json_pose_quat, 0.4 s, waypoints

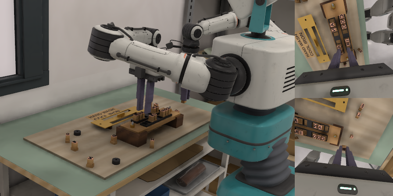R 395 -139 120, 0 -1 -100, 21 -98 1, 15. L 415 86 115, 0 0 -100, -100 3 0, 27. Base. Camera -451 1110 615, 61 -73 -32, -75 -66 8
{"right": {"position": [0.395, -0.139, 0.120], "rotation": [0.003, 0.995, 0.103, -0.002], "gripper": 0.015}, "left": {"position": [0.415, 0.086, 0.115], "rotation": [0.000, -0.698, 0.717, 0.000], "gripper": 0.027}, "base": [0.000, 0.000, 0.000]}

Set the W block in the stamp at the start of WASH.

{"right": {"position": [0.420, -0.025, 0.128], "rotation": [-0.001, 0.855, 0.519, -0.001], "gripper": 0.008}, "left": {"position": [0.472, 0.197, 0.114], "rotation": [-0.002, -0.590, 0.807, -0.001]}}
